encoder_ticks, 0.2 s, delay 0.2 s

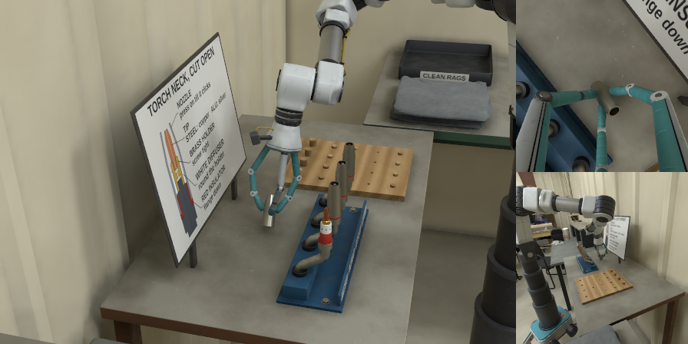R joints 72 61 -105 122 54 -58 170, 513 -219 57, 23 14 -96, -13 -98 -17, 22, tips 0 -14 197, 18 10 198, -16 9 198. Torso joints 446. Base. Camera 831 1052 869, -20 -86 -48, -97 24 -2
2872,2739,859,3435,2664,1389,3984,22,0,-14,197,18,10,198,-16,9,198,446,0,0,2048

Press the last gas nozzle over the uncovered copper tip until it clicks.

2933,2563,803,3379,2703,1130,3988,7,0,-11,196,-5,5,190,6,4,190,447,0,0,2048
